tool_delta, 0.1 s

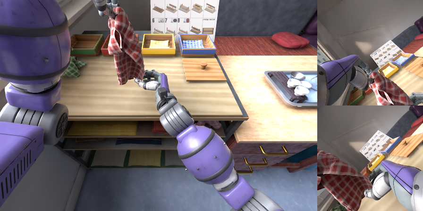R -63 317 398, -84 14 52, 53 0 85, 22, tips 15 28 125, 21 66 125, 4 65 125, -13 66 122. L -114 113 387, 6 90 44, -12 44 -89, 0, tips 15 -48 120, 23 -58 126, 5 -56 124, -13 -51 122. Base. Head 0 50. Camera 435, 0 77 64, 100 0 0

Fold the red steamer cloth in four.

R500505510500500500501t500500500m500500500 L500500500500500500500t506472482i497525487m500510495r500500500 B500500500 E500500
